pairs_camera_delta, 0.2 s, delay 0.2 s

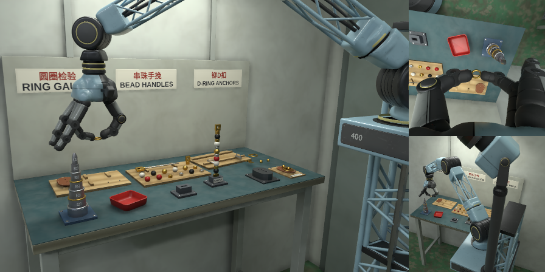R -295 7 967, -2 98 22, -80 11 -59, 15, tips 0 -21 157, 30 108 170, 0 17 160, -30 106 171. Base. Camera 1257, 3 -97 -22

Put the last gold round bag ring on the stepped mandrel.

position x=-41 y=+9 z=-48 rotation rx=-0.1 ry=-2.1 rz=+0.0 grip=-15 thumb thumb_x=+0 thumb_y=+2 thumb_z=-1 index index_x=+0 index_y=+7 index_z=-5 middle middle_x=+0 middle_y=-3 middle_z=-1 ring ring_x=+0 ring_y=+0 ring_z=+0
